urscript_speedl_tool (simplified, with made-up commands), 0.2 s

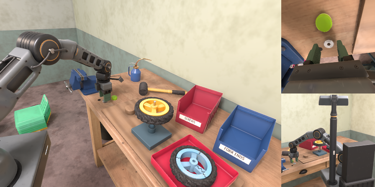R -184 484 786, 0 100 1, 58 0 -81, 49. Camera 519, 2 50 87, 100 -5 0

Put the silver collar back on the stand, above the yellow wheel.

speedl(in_tool([-0.002, 0.003, 0.006, 0.00, 0.00, 0.00]), a=5)
rq_move(122)
